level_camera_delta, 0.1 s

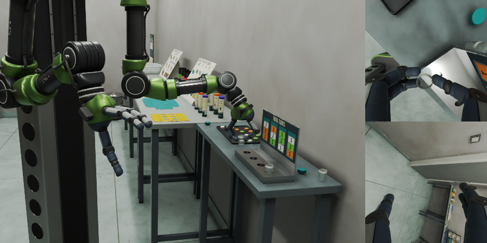R -108 254 731, 65 54 -54, 42 -84 -34, 126, tips 0 -75 146, 12 74 147, -12 74 147. L 240 426 1331, 4 100 -3, 87 -5 -50, 18, tips 0 18 129, 12 -18 131, -12 -17 130. Base. Camera 484, 1 26 97, 100 -3 0

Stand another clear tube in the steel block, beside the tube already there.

R501500500i500500500m500500500 L517500433500503502486t500497499i500504498m500503498 B500500500
